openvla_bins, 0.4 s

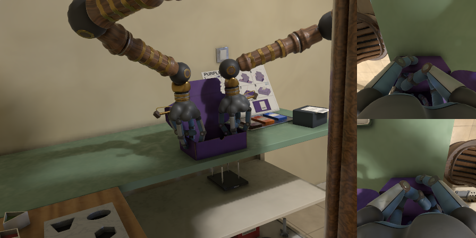R 254 66 1276, 18 94 29, -37 34 -87, 0, tips 0 30 119, 8 1 179, 1 30 180, -28 1 179. L 33 100 1189, 10 96 26, -92 -1 39, 0, tips 0 -35 122, 8 0 178, -2 -42 183, -41 -2 183. Base. Camera 1299, -9 -96 -25

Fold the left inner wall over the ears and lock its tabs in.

128 128 128 128 128 128 0 128 135 127 130 125 128 127 120 124 130 124 127 121 129 125 135 132 112 0 128 128 128 128 128 128 128 128 128 128 128 128 128 128 128
